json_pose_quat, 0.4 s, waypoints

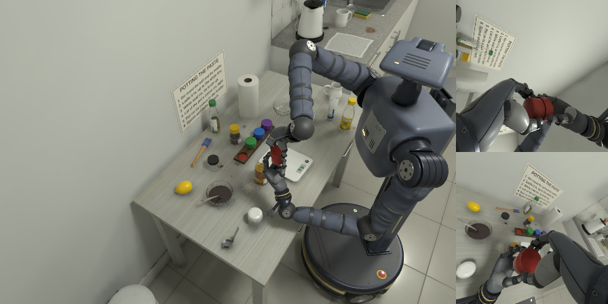R 459 1 1082, 0 0 -100, 33 -94 0, 49, tips 14 13 124, 24 77 125, 7 78 126, -11 43 56, -22 42 51. L 460 3 1046, -28 -24 93, -66 75 -1, 42, tips 16 -17 125, 23 -74 125, 6 -74 125, -10 -43 56, -22 -42 51. Base. Camera 644 791 1957, 0 -68 -73, -99 8 -7
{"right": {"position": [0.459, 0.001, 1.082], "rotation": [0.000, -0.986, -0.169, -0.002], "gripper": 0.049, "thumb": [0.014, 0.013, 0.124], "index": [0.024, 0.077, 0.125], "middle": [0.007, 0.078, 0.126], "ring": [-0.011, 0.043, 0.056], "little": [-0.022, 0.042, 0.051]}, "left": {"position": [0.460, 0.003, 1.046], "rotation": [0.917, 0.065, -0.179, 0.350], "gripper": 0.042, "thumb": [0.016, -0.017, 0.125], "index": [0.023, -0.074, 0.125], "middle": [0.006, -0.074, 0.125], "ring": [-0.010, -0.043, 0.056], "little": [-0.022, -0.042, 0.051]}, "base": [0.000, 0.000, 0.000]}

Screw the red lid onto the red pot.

{"right": {"position": [0.458, 0.001, 1.081], "rotation": [0.002, -0.988, 0.155, 0.005], "gripper": 0.034, "thumb": [0.019, 0.049, 0.115], "index": [0.022, 0.060, 0.122], "middle": [0.006, 0.058, 0.120], "little": [-0.022, 0.041, 0.052]}, "left": {"position": [0.461, 0.002, 1.046], "rotation": [0.917, 0.066, -0.180, 0.351], "gripper": 0.027, "thumb": [0.017, -0.053, 0.113], "index": [0.021, -0.055, 0.121], "middle": [0.006, -0.057, 0.120], "little": [-0.021, -0.041, 0.051]}}
